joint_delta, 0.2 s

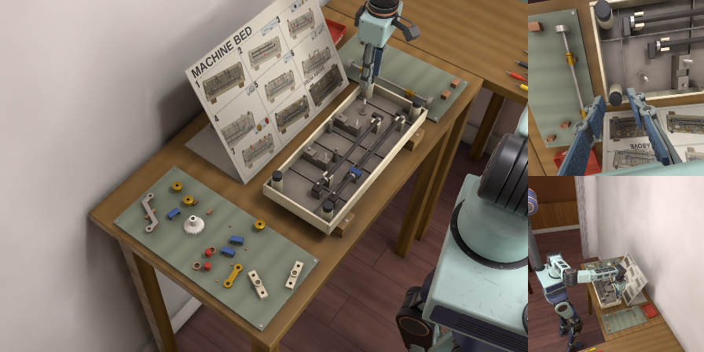R joints 98 74 79 98 -76 77 4, 360 -398 104, 0 0 -100, 12 99 0, 40. Torso joints 441. Base. Camera 160 663 1093, 25 -56 -79, -92 -40 -1

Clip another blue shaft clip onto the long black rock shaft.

R500486508503514505514500 B500500500
